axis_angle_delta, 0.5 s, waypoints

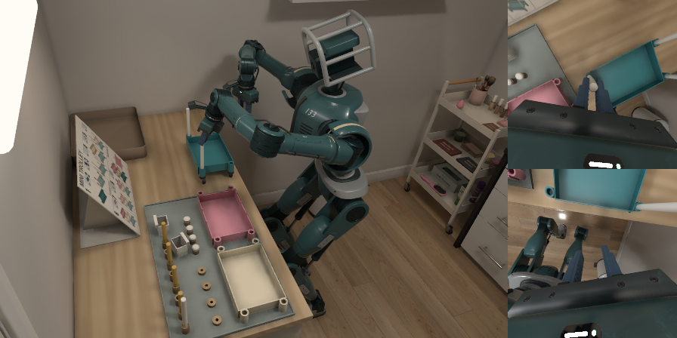R 302 -197 223, 1 0 -100, 48 -88 0, 34. L 489 -43 209, 29 -19 -94, -52 -85 1, 13. Base. Camera 618 1196 1049, -21 -76 -61, -98 21 7

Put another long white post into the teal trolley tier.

left position: 0.0 0.0 -0.8; rotation: 0.52 0.85 0.06 0.7; gripper: 0.0
base: 0.0 0.0 0.0
